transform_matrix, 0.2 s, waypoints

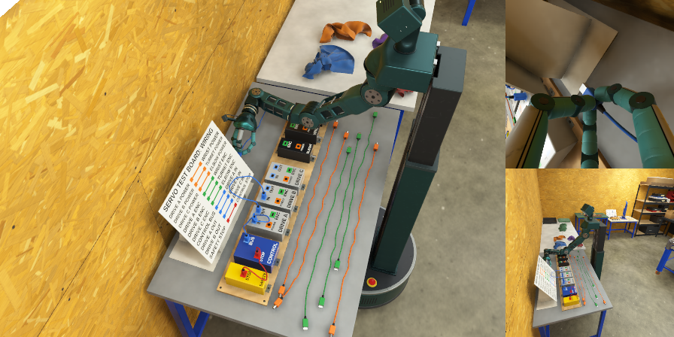R 572 111 85, 1 74 -67, -1 -67 -74, 6, tips 0 -1 143, 14 8 150, -14 8 150. Base. Camera 43 1266 1556, 24 -58 -78, -94 -32 -5
matrix: 1.000 -0.006 0.009 0.572 -0.010 -0.673 0.739 0.111 0.002 -0.740 -0.673 0.085; gripper: 0.006; thumb: 0.000 -0.001 0.143; index: 0.014 0.008 0.150; middle: -0.014 0.008 0.150
base: 0.000 0.000 0.000

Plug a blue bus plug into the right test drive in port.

matrix: 1.000 -0.006 0.009 0.572 -0.010 -0.673 0.739 0.111 0.002 -0.739 -0.673 0.109; thumb: 0.000 0.000 0.142; index: -0.016 -0.006 0.129; middle: 0.016 -0.006 0.128
